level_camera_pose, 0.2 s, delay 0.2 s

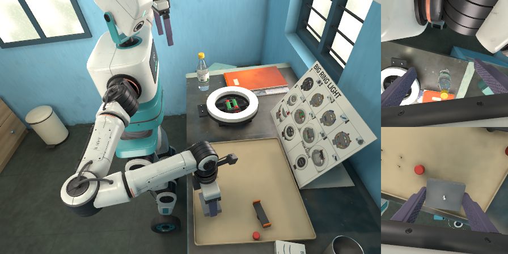R -19 735 358, 0 100 0, 22 0 -98, 77. L -170 447 1037, 0 100 0, -41 0 91, 128. Base. Camera 789, -8 71 70, 99 11 0
R495684340500600500522500402077 L458612509500600500459500591128 B500500500

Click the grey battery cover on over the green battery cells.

R503678367500600500519500402067
